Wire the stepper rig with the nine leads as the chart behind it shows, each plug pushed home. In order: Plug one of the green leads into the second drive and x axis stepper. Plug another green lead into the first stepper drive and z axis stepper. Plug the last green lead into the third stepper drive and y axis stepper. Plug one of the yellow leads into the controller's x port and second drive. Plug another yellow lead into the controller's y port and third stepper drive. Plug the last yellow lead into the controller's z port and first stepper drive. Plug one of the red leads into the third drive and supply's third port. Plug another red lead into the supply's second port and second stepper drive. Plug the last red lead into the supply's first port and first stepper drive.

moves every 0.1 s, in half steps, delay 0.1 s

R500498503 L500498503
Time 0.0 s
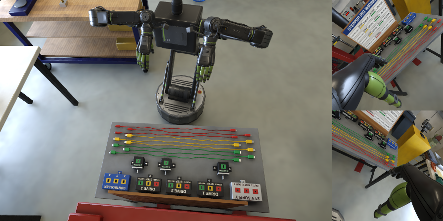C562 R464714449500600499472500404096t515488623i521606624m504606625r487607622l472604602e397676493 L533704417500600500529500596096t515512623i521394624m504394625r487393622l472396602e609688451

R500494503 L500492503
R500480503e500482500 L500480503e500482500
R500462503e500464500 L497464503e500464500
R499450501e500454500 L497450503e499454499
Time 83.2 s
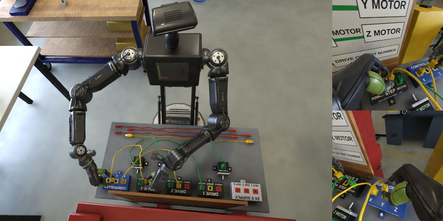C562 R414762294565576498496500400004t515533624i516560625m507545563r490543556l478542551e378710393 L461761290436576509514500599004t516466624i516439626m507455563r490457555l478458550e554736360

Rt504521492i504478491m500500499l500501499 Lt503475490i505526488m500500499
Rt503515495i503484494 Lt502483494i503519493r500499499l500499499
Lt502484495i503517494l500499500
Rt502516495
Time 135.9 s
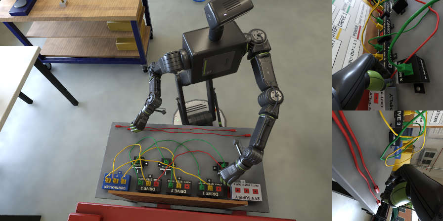C562 R433773371424564506493501400011t515528624i515565626m506543574r490540566l478539559e468758466 L561772295508597475594500533000t515461625i516445626m506456574r490460566l479461559e614715378

Lt500493498
Lt501486495i502514495m500500498r500500498l500500498
Lt502480492i504521492m500500497r500500497
Lt502479491i504522491m500500497r500500497l501500497
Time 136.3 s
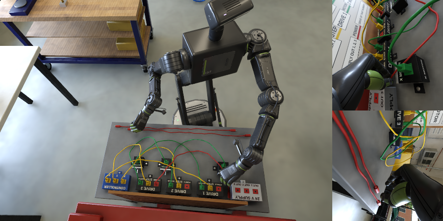C562 R433773371424564506493501400011t515528624i515565626m506543574r490540566l478539559e468758466 L561772295509597475594500533000t515461626i516446626m506456573r490460565l479461558e614715378

Lm500500497r500500497
Lm500500497r500500497l501499498
Lt502478492m500500497r500500497l500500498
Lm500500497r500500497l500500498
L503494503m500500497l500500498
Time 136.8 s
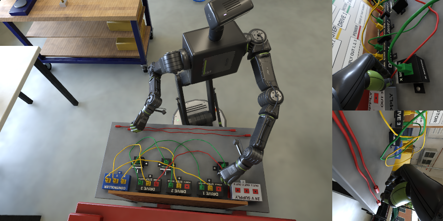C562 R433773371424564506493501400011t515528624i515565626m506543574r490540566l478539559e468758466 L561772295509597475594500533000t515461625i516447626m506456569r490460561l479460555e614715378

L503470503500498500500m500500497r500499497l500499498
L501444504500494500500m500500497l500499498
L501430504500492500500m500500497
L502424506500492500500m500499498r500499499l500499499
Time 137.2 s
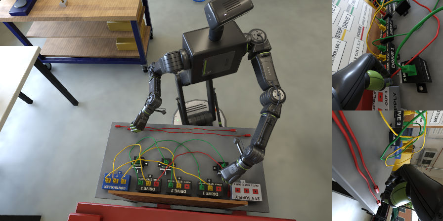C562 R433773371424564506493501400011t515528624i515565626m506543574r490540566l478539559e468758466 L561766295509597476594500535000t515461625i517446626m506456565r490459558l479459552e616712378

L505420509499488501500l500499499e527452497
L510424515497484500500r499499499e534448499
L520440525496476496500r499499499e546450507
L527458537495468494500r500499499e556450512
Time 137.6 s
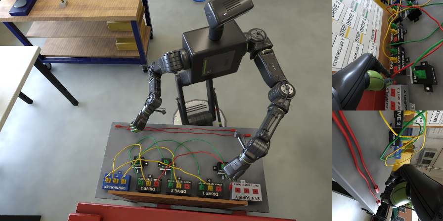C562 R433773371424564506493501400011t515528624i515565626m506543574r490540566l478539559e468757466 L562750297511596476590500544000t515461625i517446626m506455563r490458557l478458551e623702378

L530470543495464497500r500499499e550454514
L530474543495462497500e539462514
L531478542495462494500
L531478542495464494500
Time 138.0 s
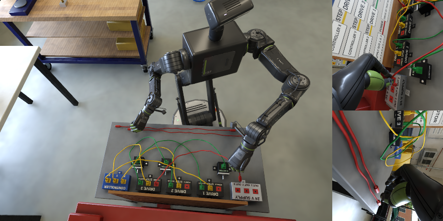C562 R433773371424564506493501400011t515528624i515565626m506543574r490540566l478539559e468758466 L568744304520595475578500562000t515461625i517447626m506455563r490458556l478458551e634693381

L531484544495464494500
L532490549496464493500
L532500552496464493500
L532510557495464491500
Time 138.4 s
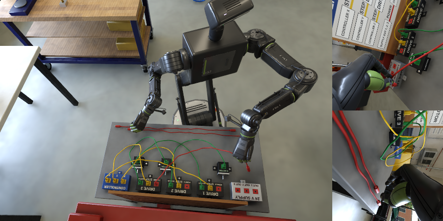C562 R433773371424564506493501400011t515528624i515565626m506543574r490540566l478539559e468758466 L575740313531593478558500581000t515461625i517447626m506455563r490457556l478458551e639687384

L533522562495464488500
L534532566497464487500e496498498
L533540567498464486500
L530542567498466486500
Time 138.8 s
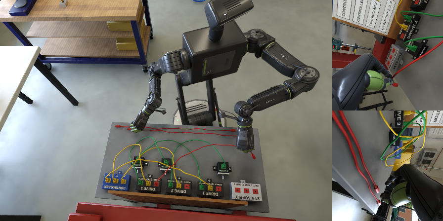C562 R433773371424564506493501400011t515528624i515565626m506543574r490540566l478539559e468758466 L583744327544589485532500595000t515461625i517447626m506455563r490457556l478458551e641687385

L523550562498470489500
L514556552499476490500
L502562536500484494500
L492562521500492497500e471534485
